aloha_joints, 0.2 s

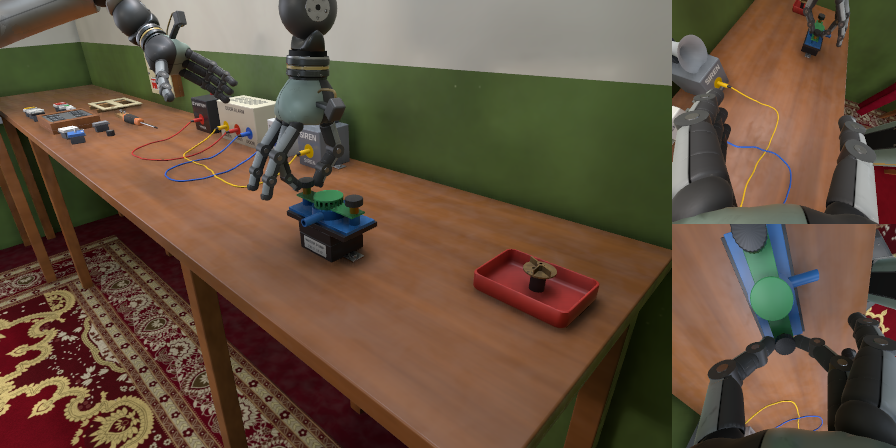R joints 115 13 -115 94 -70 28 -9, 512 -48 100, -9 0 -100, -100 4 9, 19, tips 0 -18 144, 23 77 145, 0 18 146, -23 79 145. L joints 20 81 -4 109 -69 37 147, 485 318 191, 24 -77 -59, -93 -37 9, 126, tips 0 76 145, 23 -74 147, 0 -74 147, -23 -74 147. Torso joints 612. Base. Camera 199 -604 335, 49 75 -44, 83 -56 -5
[0.344, 1.421, -0.076, 1.894, -1.196, 0.643, 2.574, 1.00, 0.000, 0.076, 0.145, 0.023, -0.074, 0.147, 0.000, -0.074, 0.147, -0.023, -0.074, 0.147, 2.008, 0.231, -2.007, 1.642, -1.229, 0.488, -0.152, 0.15, 0.000, -0.018, 0.144, 0.023, 0.077, 0.145, 0.000, 0.018, 0.146, -0.023, 0.079, 0.145, 0.612, 0.000, 0.000, 0.000]

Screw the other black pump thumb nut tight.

[0.345, 1.419, -0.080, 1.891, -1.197, 0.643, 2.570, 1.00, 0.000, 0.076, 0.145, 0.023, -0.074, 0.147, 0.000, -0.074, 0.147, -0.023, -0.074, 0.147, 1.983, 0.270, -1.969, 1.663, -1.220, 0.451, 0.293, 0.03, 0.000, -0.008, 0.140, 0.023, 0.078, 0.145, 0.000, -0.001, 0.139, -0.023, 0.078, 0.145, 0.613, 0.000, 0.000, 0.000]
